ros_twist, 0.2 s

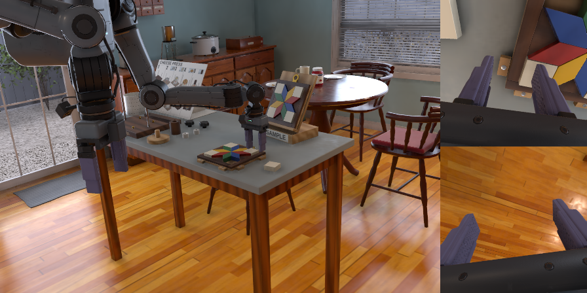R 356 -448 280, 0 0 -100, 0 100 0, 94. L 484 355 55, 0 0 -100, -89 46 0, 50. Base. Camera 806 -1134 607, -28 90 -34, 96 27 -7

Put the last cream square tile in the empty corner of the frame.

right_twist: {linear: {x: 0.000, y: 0.000, z: 0.000}, angular: {x: 0.00, y: 0.00, z: 0.00}}
right_gripper: {position: 0.094}
left_twist: {linear: {x: 0.154, y: -0.157, z: 0.002}, angular: {x: 0.00, y: 0.00, z: 0.31}}
left_gripper: {position: 0.056}
cmd_vel: {linear: {x: 0.000, y: 0.000}, angular: {z: 0.00}}
